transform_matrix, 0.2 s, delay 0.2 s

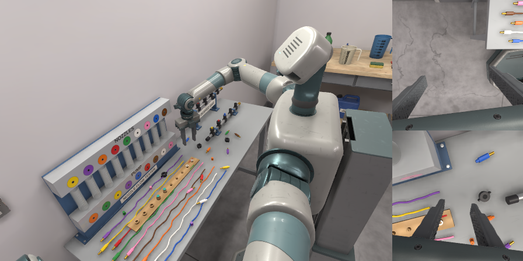R 586 -279 96, 7 -5 -100, -53 -85 1, 53. L 397 602 261, 0 0 -100, 0 -100 0, 128. Base. Camera 76 613 876, 38 -73 -57, -91 -40 -9
right matrix: 0.846 -0.529 0.071 0.586 -0.527 -0.849 -0.050 -0.279 0.087 0.005 -0.996 0.096; gripper: 0.053
left matrix: 1.000 0.001 -0.002 0.397 0.001 -1.000 0.000 0.602 -0.002 0.000 -1.000 0.261; gripper: 0.128
base: 0.000 0.000 0.000

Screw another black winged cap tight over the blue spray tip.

right matrix: 0.909 -0.404 0.105 0.614 -0.401 -0.915 -0.050 -0.157 0.116 0.003 -0.993 0.091; gripper: 0.056
left matrix: 1.000 0.001 -0.001 0.397 0.001 -1.000 0.000 0.602 -0.001 0.000 -1.000 0.261
